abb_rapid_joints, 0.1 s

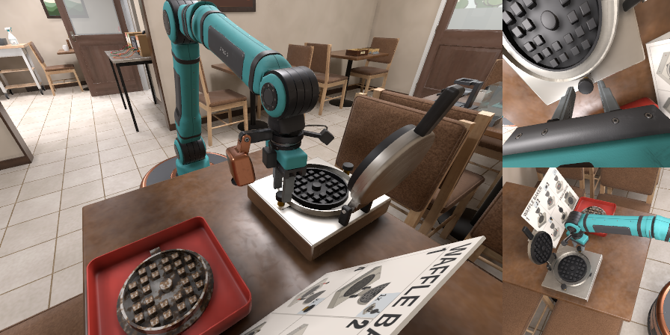R joints -2 16 90 0 74 104, 813 30 863, 0 0 -100, 98 -21 0, 42. Camera 1151 -236 1200, -74 40 -54, 49 87 -2
MoveAbsJ [-2.3,16.2,89.8,0.1,73.7,104.5], vmax, fine, tool0;
g_MoveTo 42.2;

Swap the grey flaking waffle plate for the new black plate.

MoveAbsJ [-2.3,15.0,89.1,0.1,75.6,92.5], vmax, fine, tool0;
